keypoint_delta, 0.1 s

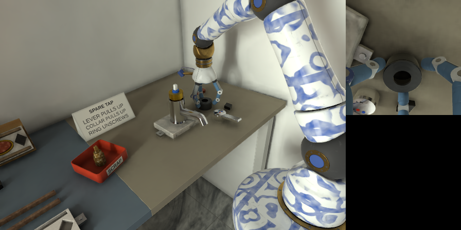R 89 444 795, 0 100 1, 74 -1 67, 61, tips 0 -39 147, 33 19 146, -33 19 147. Base. Camera 473, -5 53 84, 100 9 0

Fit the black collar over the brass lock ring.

R500504501505500505494500494t500505500i496498500m504497500 B500500500
